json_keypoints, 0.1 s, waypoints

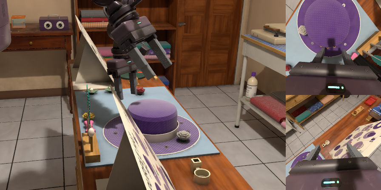R 544 -148 314, 58 -27 -77, -42 -91 0, 89. L 455 166 130, 12 -8 -99, -62 -79 0, 57. Base. Camera 517 -929 546, -1 93 -36, 100 2 2
{"right": {"points": [473.5, -115.6, 406.1, 566.3, -97.8, 314.0, 520.8, -197.4, 314.0]}, "left": {"points": [441.6, 176.6, 249.1, 431.5, 136.0, 130.2, 479.4, 196.9, 130.6]}, "base": [0.0, 0.0, 0.000]}

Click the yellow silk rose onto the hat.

{"right": {"points": [474.5, -115.9, 406.4, 566.8, -98.6, 313.7, 520.9, -198.0, 314.1]}, "left": {"points": [392.2, 193.6, 235.8, 380.8, 152.8, 117.1, 429.0, 213.4, 116.9]}, "base": [0.2, 0.3, 0.001]}
